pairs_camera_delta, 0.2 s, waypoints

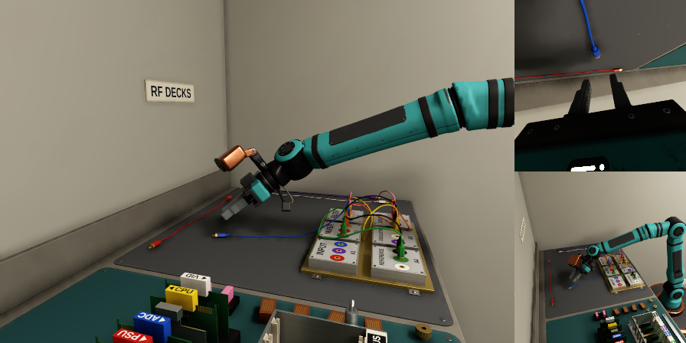R -79 107 866, -79 61 7, 7 20 -98, 32. Base. Camera 342, -1 -98 -19

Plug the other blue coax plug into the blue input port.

position x=+1 y=+1 z=-1 rotation rx=-0.1 ry=+0.0 rz=+0.1 | base forward=+0 left=+0 turn_left=+0.0
